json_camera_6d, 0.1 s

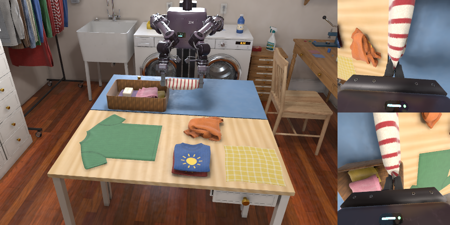R -34 -168 1657, -4 96 27, -9 27 -96, 4. L 188 -155 1639, -2 96 28, 9 -28 96, 5. Base. Camera 870, 0 -86 -51
{"right": {"position": [-0.034, -0.168, 1.657], "rotation": [0.995, 0.060, -0.081, -0.094, 0.266, -0.959], "gripper": 0.004}, "left": {"position": [0.188, -0.155, 1.639], "rotation": [-0.996, -0.044, 0.080, 0.089, -0.280, 0.956], "gripper": 0.005}, "base": [0.000, 0.000, 0.000]}

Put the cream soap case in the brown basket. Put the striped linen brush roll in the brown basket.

{"right": {"position": [-0.034, -0.168, 1.657], "rotation": [0.995, 0.059, -0.081, -0.094, 0.266, -0.960], "gripper": 0.004}, "left": {"position": [0.188, -0.155, 1.639], "rotation": [-0.996, -0.044, 0.080, 0.089, -0.279, 0.956], "gripper": 0.004}, "base": [0.000, -0.004, 0.000]}
